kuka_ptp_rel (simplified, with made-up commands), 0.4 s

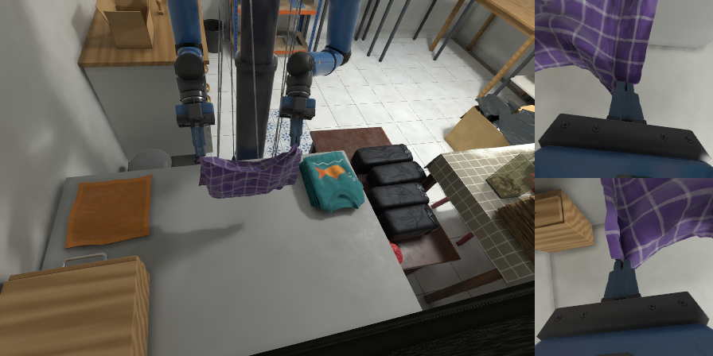R joints -16 -19 137 0 -62 0, 462 -106 358, 80 23 -56, -28 96 0, 2. L joints -32 -33 144 -31 -65 36, 388 147 357, 83 4 -56, -4 100 0, 2. Torso joints 839. Base. Camera 921 42 900, -59 5 -81, -6 99 10

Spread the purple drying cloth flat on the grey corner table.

R: GRIP(4.1)
L: PTP_REL {A1 0.06, A2 0.05, A3 -0.06, A4 0.05, A5 0.03, A6 -0.05}
L: GRIP(3.1)
